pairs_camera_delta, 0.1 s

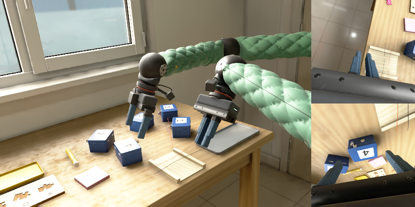R -68 80 841, -29 95 16, 40 27 -87, 110. L 125 101 686, -40 91 -8, -63 -21 75, 13. Camera 448, -9 -94 -33

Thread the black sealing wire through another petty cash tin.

R: position x=-1 y=+2 z=+0 | L: position x=+0 y=+0 z=+0
